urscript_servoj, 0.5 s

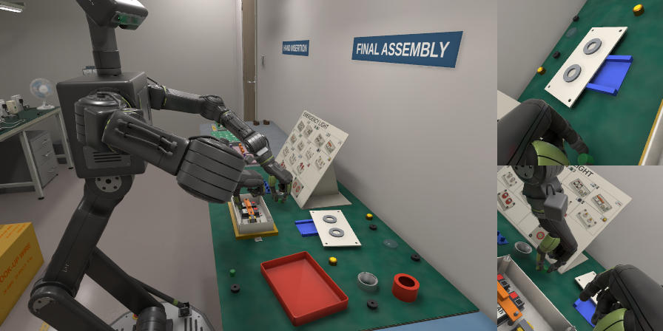R joints 83 50 -117 137 3 -60 98, 393 -87 125, 22 20 -95, 89 35 28, 47, tips 15 4 125, 15 89 125, 6 43 74, -10 40 66, -22 39 60. L joints 72 30 -99 92 47 -44 45, 522 40 44, -1 0 -100, -82 57 0, 2, tips 15 -35 124, 16 -59 126, 6 -44 68, -10 -41 61, -21 -40 55. Torso joints 460. Base. Camera 234 -902 564, 17 91 -37, 98 -19 -1
servoj([1.4415, 0.8798, -2.0466, 2.3916, 0.0581, -1.0399, 1.7154]) # right
rq_move(130) # right
set_thumb([0.015, 0.004, 0.125]) # right
set_index([0.015, 0.089, 0.125]) # right
set_middle([0.006, 0.043, 0.074]) # right
set_ring([-0.010, 0.040, 0.066]) # right
set_little([-0.022, 0.039, 0.060]) # right
servoj([1.2648, 0.5218, -1.7217, 1.6060, 0.8266, -0.7634, 0.7917]) # left
rq_move(250) # left
set_thumb([0.015, -0.035, 0.124]) # left
set_index([0.016, -0.059, 0.126]) # left
set_middle([0.006, -0.044, 0.068]) # left
set_ring([-0.010, -0.041, 0.061]) # left
set_little([-0.021, -0.040, 0.055]) # left
set_torso([0.460])
set_base([0.000, 0.000, 0.0000])

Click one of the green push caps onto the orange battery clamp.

servoj([1.4432, 0.8797, -2.0461, 2.3915, 0.0608, -1.0395, 1.7147]) # right
rq_move(209) # right
set_thumb([0.015, 0.025, 0.125]) # right
set_index([0.015, 0.067, 0.125]) # right
set_little([-0.021, 0.039, 0.059]) # right
servoj([1.2411, 0.6365, -1.6592, 1.9942, 0.5878, -1.1866, 1.2866]) # left
rq_move(255) # left
set_thumb([0.016, -0.041, 0.123]) # left
set_index([0.017, -0.053, 0.124]) # left
set_ring([-0.010, -0.040, 0.061]) # left
